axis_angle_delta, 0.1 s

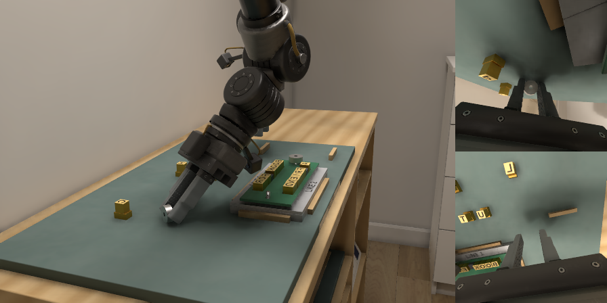R 506 -124 87, 0 0 -100, 8 -100 0, 31. L 519 194 33, 40 55 -73, -81 59 0, 23. Base. Camera 165 732 307, 42 -86 -28, -90 -43 -3

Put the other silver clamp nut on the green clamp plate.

right position: 0.0 0.0 0.0
left position: 0.0 0.0 1.6; rotation: -0.61 -0.69 -0.38 0.1; gripper: 0.0
base: 0.0 0.0 0.0
